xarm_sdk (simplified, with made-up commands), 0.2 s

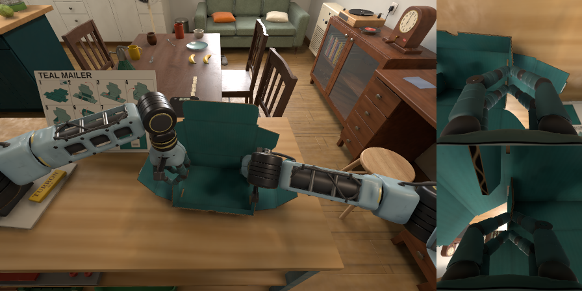R 523 -111 79, 64 -6 -77, 11 99 1, 0, tips 17 -4 128, 19 8 131, -19 4 129, -19 -5 130. L 454 126 123, 0 0 -100, 4 100 0, 0, tips 19 7 130, 19 -6 130, -19 -8 130, -19 5 130. Base. Head 0 47. Camera 130 1 594, 68 0 -73, 0 -100 0
right.set_servo_cartesian([522.9, -111.0, 79.0, 179.3, 39.8, 173.2])
right.set_gripper_position(0)
right.move_thumb(17.4, -3.5, 127.9)
right.move_index(18.6, 8.0, 131.5)
right.move_middle(-18.6, 3.6, 129.4)
right.move_ring(-18.6, -5.5, 129.6)
left.set_servo_cartesian([454.1, 126.4, 122.9, 179.9, 0.1, 177.7])
left.set_gripper_position(0)
left.move_thumb(18.6, 7.3, 130.2)
left.move_index(18.6, -5.8, 130.4)
left.move_middle(-18.6, -8.1, 129.9)
left.move_ring(-18.6, 5.4, 130.0)
base.move(0.0, 0.0, 0.0)
head.move(0.1, 46.9)

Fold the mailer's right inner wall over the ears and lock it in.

right.set_servo_cartesian([523.0, -112.9, 68.6, 180.2, 39.2, 173.7])
right.move_thumb(18.3, 24.2, 108.7)
right.move_index(18.6, -35.9, 91.2)
right.move_middle(-18.6, -34.7, 93.3)
right.move_ring(-18.6, 33.6, 94.0)
left.set_servo_cartesian([456.1, 129.9, 106.9, 180.0, 0.0, 174.7])
left.set_gripper_position(1)
left.move_thumb(18.6, 5.5, 129.4)
left.move_index(18.6, -2.9, 129.4)
left.move_middle(-18.6, -5.4, 129.0)
left.move_ring(-18.6, 3.1, 129.1)
